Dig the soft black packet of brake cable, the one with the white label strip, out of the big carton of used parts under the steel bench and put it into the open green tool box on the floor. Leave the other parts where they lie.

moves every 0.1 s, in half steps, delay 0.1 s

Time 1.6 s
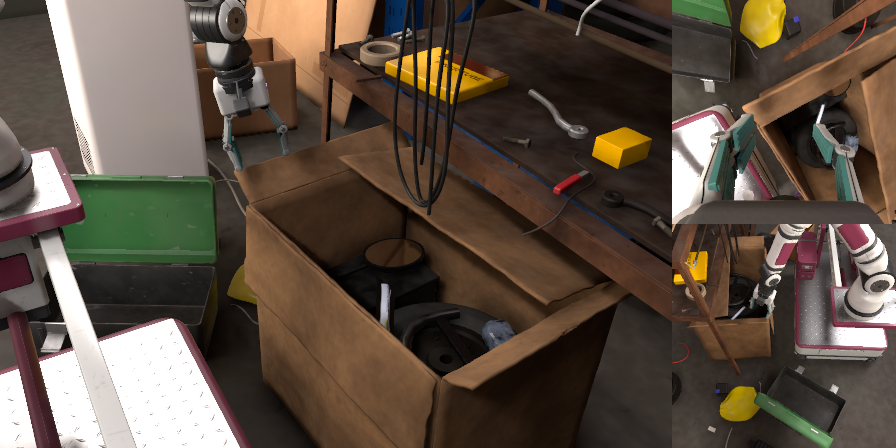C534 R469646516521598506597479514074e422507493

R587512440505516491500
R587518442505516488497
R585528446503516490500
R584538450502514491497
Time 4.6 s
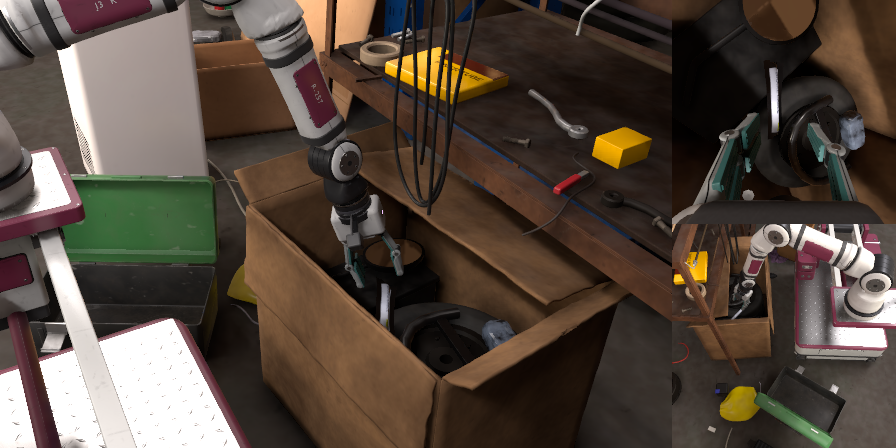C534 R520694496531595504595469491061e461559486

R503566518499498510496
R505562512
R508552506
R507540504
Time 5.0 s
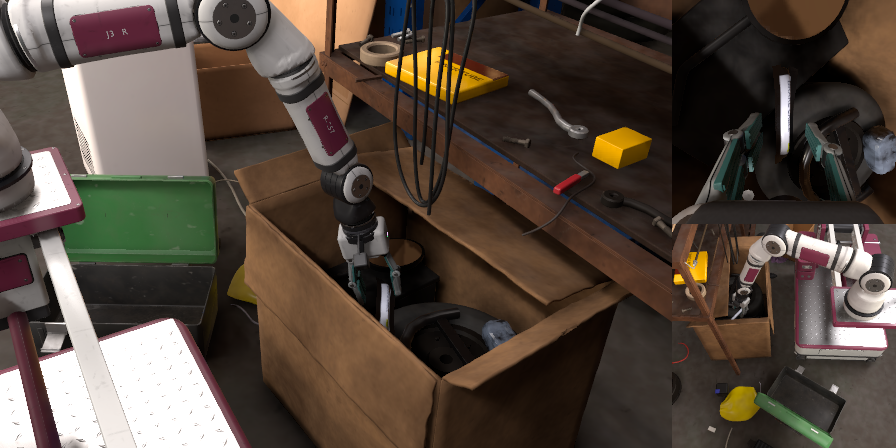C534 R521709500525597503597476492056e464573485

R507528501500500500480
R506516499
R503506500500500500473
R503504500
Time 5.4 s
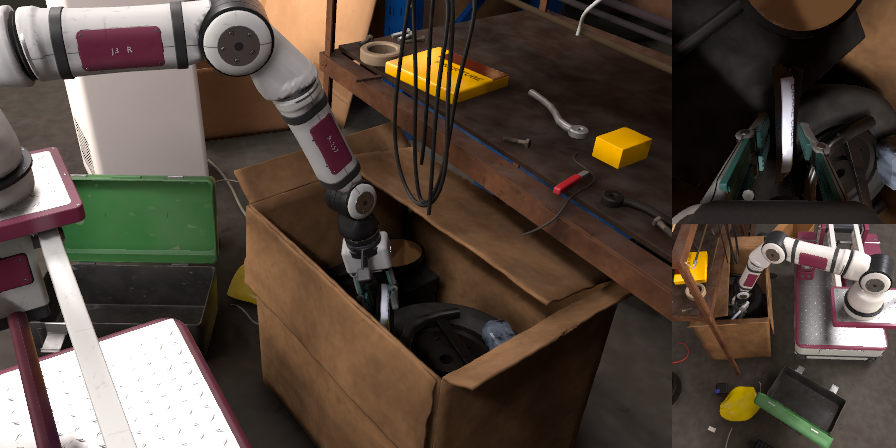C534 R522716501524597503597476492036e465581485

R503504500
hold
R501502498501500498491
R501502498501500498491
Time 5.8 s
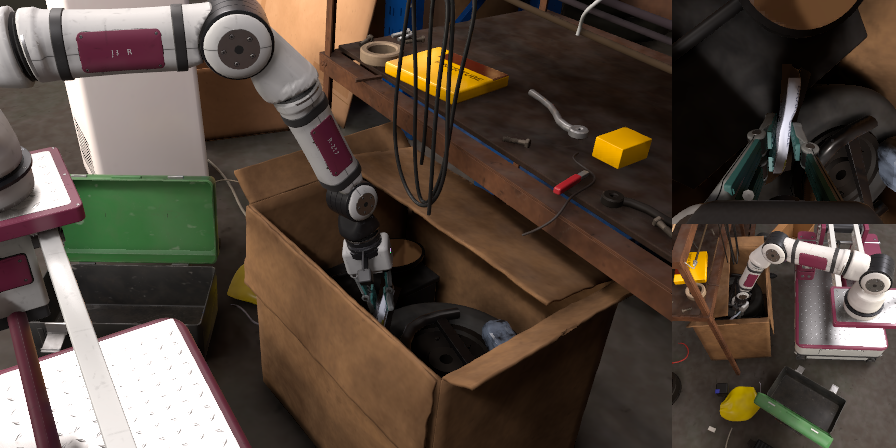C534 R522716501524597503597476492018e465582484

R501500498500500500495
hold
hold
hold
